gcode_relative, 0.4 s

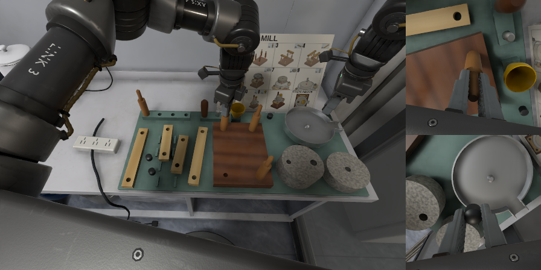R 589 -278 961, 0 1 -100, 94 -34 0, 22. L 558 27 907, 0 0 -100, 94 -33 0, 13. Base. Head 12 55. Camera 120 15 1379, 56 12 -82, 21 -98 0

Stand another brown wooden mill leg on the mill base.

T1 G91 G1 X0.0 Y0.0 Z0.0 A0.0 B0.0 C0.0 S0.0
T2 G91 G1 X-0.6 Y-0.2 Z3.8 A0.0 B0.0 C0.0 S25.8
